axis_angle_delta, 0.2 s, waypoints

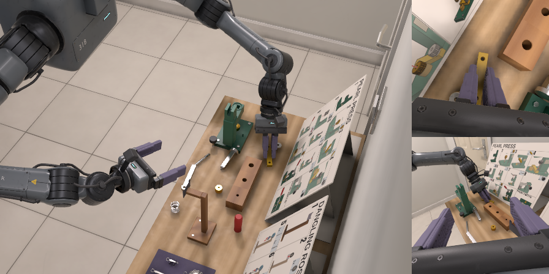R 410 -244 1057, 49 85 -21, 86 -50 0, 94. L 604 59 819, 17 -47 -87, -94 -35 0, 15. Base. Camera 815 -1004 2114, -24 61 -75, 93 37 0

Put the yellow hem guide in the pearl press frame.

right position: 0.0 0.0 0.0
left position: 0.1 0.0 1.8; gripper: 0.0
base: 0.0 0.0 0.0
